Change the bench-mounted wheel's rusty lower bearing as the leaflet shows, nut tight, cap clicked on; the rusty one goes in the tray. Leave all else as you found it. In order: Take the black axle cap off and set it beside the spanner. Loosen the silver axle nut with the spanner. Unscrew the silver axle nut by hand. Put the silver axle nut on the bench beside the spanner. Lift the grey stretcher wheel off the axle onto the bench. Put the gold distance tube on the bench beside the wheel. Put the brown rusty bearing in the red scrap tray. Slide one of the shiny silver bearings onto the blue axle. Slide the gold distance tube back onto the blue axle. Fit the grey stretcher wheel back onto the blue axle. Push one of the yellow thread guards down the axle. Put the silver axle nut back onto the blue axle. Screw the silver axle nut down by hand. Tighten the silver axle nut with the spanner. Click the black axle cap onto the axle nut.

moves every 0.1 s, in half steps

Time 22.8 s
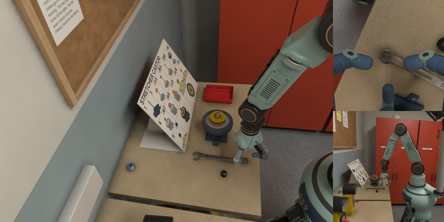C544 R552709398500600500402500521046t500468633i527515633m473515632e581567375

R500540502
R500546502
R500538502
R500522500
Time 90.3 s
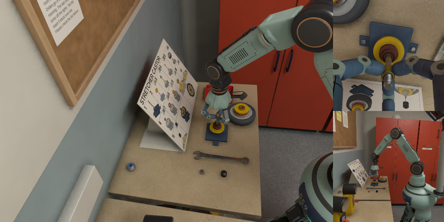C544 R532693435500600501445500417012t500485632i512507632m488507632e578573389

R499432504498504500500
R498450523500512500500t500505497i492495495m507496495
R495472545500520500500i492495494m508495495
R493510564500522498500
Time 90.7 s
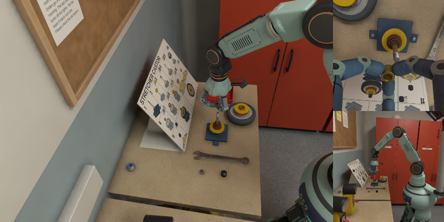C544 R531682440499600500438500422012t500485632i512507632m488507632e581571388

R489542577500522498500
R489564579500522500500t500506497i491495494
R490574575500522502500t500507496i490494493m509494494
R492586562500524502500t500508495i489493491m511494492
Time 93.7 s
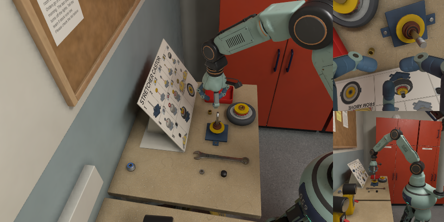C544 R530685449500600501415500448034t500475632i521513633m479513633e578575394

R508456428
R506500442
R505546459
R503574479
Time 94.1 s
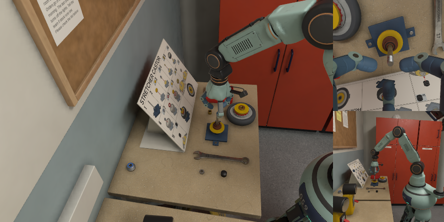C544 R532686435500600500415500448034t500475632i521513633m479513633e581570386

R501582494
R500580500
R500574500
R500552500
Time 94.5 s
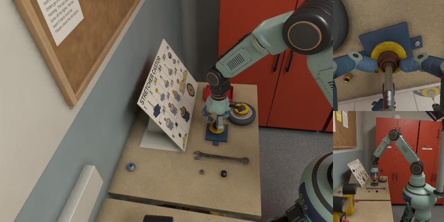C544 R532703435500600500415500448034t500475632i521513633m479513633e574577392

R500530500
R500514500
hold
hold
Rt500505501i495497500m505497500
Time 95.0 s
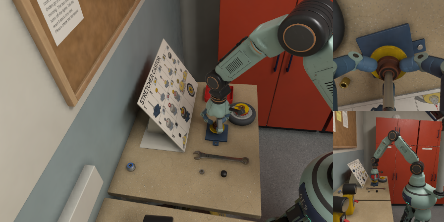C544 R532706435500600500415500448034t500475632i521513633m479513633e572579394

hold
Rt500505500
Rt500500499i499499499m501499499
Rt500509493i486491489m514492489
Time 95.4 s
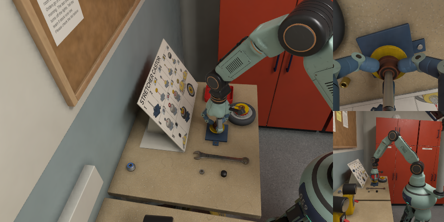C544 R532706435500600500415500448028t500478633i519511634m481511634e572579394

Rt500519486i475485477m525485477
Rt500524481i468482466m531482466
Rt500522484m532483467
Ri468482467
hold
Rt500521484
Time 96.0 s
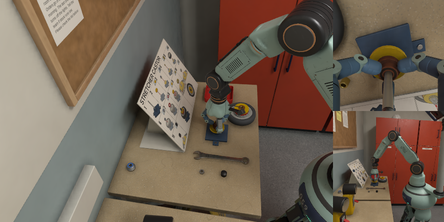C544 R532706435500600500415500448026t500481631i519511633m481511633e572579394

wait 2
R502488502
R505476503
R505462503
R502454502i472484469m527484471
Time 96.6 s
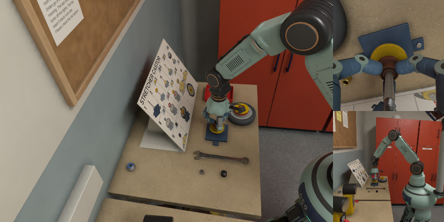C544 R532703435500600500415500448020t500482631i516509632m485510631e574577392

R502446502
R502442502
R502440502
R502430502
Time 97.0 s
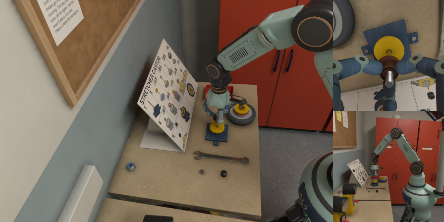C544 R532693435500600500415500448019t500483631i516509632m486510632e578573389

R503424504500496500500
R503430508500490500500
R507462527500482500500
R508502549500474500500
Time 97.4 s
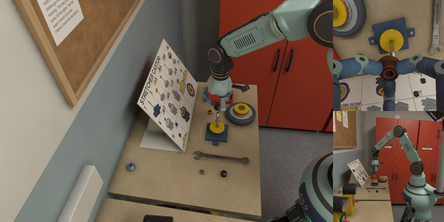C544 R533680438500600500419500441019t500483631i516509632m486510631e583569386

R510528571500468500500t500520483m526483472
R514540585500464500500
R518544592500462500500
R518546594502462500500
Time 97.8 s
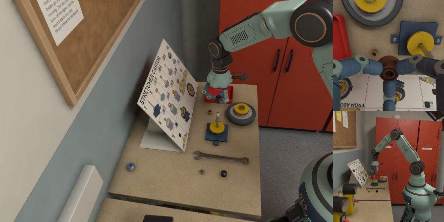C544 R536687455500600499437499422019t500483631i516509632m485510631e579577398

R518546596502460500500
R518546596502460500500
R518546594502462500500
R517542588502464500500
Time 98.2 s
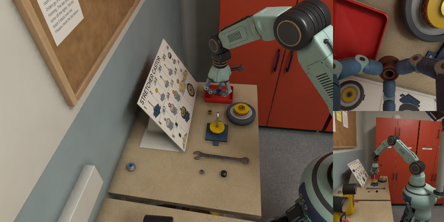C544 R539697477500600499463499407019t500483631i516509632m485510631e577590414

R512532569502472500500
R508522547502480500500
R504512524
hold
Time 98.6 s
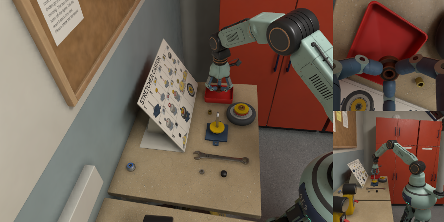C544 R541703488500600499478499402019t500483631i516509632m485510631e577598422

R500498500502500502500
Rt500520482i472483470m526482472
hold
R500502500
